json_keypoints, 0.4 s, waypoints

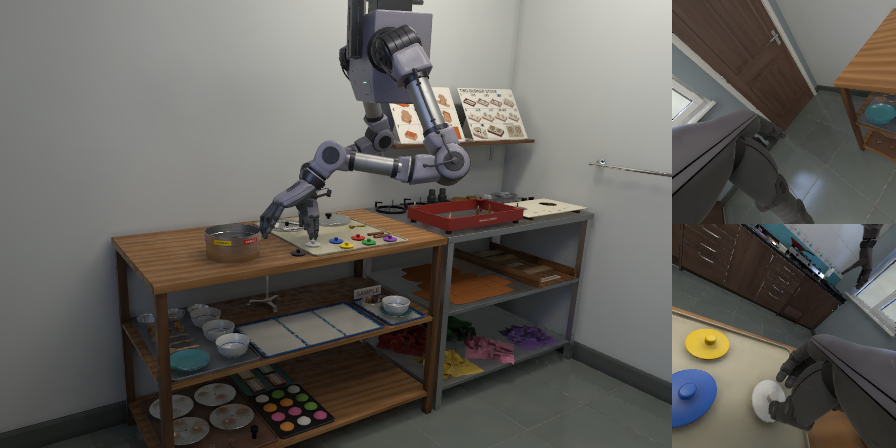R 171 -279 46, 1 4 -100, 12 99 4, 26, tips 15 26 124, 22 67 125, 5 67 125, -11 40 66, -27 38 59. L 353 346 232, 0 0 -100, -100 0 0, 96, tips 15 12 123, 26 -105 124, 5 -106 125, -16 -106 122, -40 -102 103. Base. Camera 538 1697 593, -22 -95 -24, -98 22 3
{"right": {"points": [169.9, -283.7, 165.8, 167.9, -302.3, 45.0, 173.5, -256.4, 46.7], "thumb": [15.3, 26.0, 124.2], "index": [22.3, 67.3, 125.4], "middle": [5.0, 67.3, 125.1], "ring": [-11.3, 40.3, 66.0], "little": [-27.1, 37.8, 59.3]}, "left": {"points": [353.4, 345.7, 351.6, 295.4, 345.7, 231.6, 411.4, 345.7, 231.6], "thumb": [15.0, 12.0, 123.1], "index": [25.9, -105.4, 124.4], "middle": [5.0, -106.2, 125.3], "ring": [-16.1, -106.3, 121.7], "little": [-39.7, -102.0, 103.2]}, "base": [0.0, 0.0, 0.000]}

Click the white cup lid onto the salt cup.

{"right": {"points": [168.7, -284.2, 150.9, 167.9, -296.6, 30.2, 172.2, -260.6, 31.9], "thumb": [15.3, 30.0, 124.2], "index": [21.6, 61.0, 125.4], "middle": [5.0, 62.3, 125.1], "ring": [-11.5, 40.4, 65.7], "little": [-27.3, 37.7, 58.7]}, "base": [0.2, 0.0, 0.000]}
